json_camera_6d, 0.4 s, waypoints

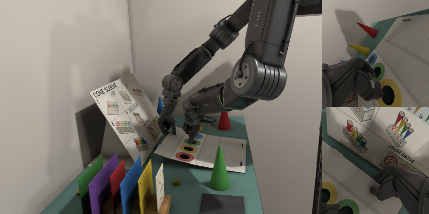R 47 107 1124, 48 87 -7, -81 47 35, 1, tips 12 34 103, 19 50 104, 1 45 105, -8 33 49, -18 34 44. L 112 129 1050, -24 91 34, -29 27 -92, 7, tips 15 -25 91, 15 -52 91, 5 -37 62, -8 -34 55, -18 -33 50. Base. Camera 440, -5 -96 -26
{"right": {"position": [0.047, 0.107, 1.124], "rotation": [-0.341, 0.108, -0.934, -0.808, 0.473, 0.350], "gripper": 0.001, "thumb": [0.012, 0.034, 0.103], "index": [0.019, 0.050, 0.104], "middle": [0.001, 0.045, 0.105], "ring": [-0.008, 0.033, 0.049], "little": [-0.018, 0.034, 0.044]}, "left": {"position": [0.112, 0.129, 1.050], "rotation": [0.927, 0.317, -0.202, -0.291, 0.267, -0.919], "gripper": 0.007, "thumb": [0.015, -0.025, 0.091], "index": [0.015, -0.052, 0.091], "middle": [0.005, -0.037, 0.062], "ring": [-0.008, -0.034, 0.055], "little": [-0.018, -0.033, 0.050]}, "base": [0.000, 0.000, 0.000]}

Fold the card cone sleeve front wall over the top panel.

{"right": {"position": [0.047, 0.109, 1.125], "rotation": [-0.342, 0.113, -0.933, -0.818, 0.454, 0.355], "gripper": 0.000, "thumb": [0.015, 0.052, 0.094], "index": [0.018, 0.042, 0.101], "middle": [0.004, 0.034, 0.098], "ring": [-0.008, 0.034, 0.048], "little": [-0.018, 0.034, 0.044]}, "left": {"position": [0.116, 0.140, 1.053], "rotation": [0.867, 0.478, -0.140, -0.292, 0.261, -0.920], "gripper": 0.003, "thumb": [0.015, -0.028, 0.090], "index": [0.015, -0.050, 0.092], "middle": [0.005, -0.037, 0.063], "ring": [-0.009, -0.034, 0.055], "little": [-0.018, -0.032, 0.050]}, "base": [0.000, 0.000, 0.000]}
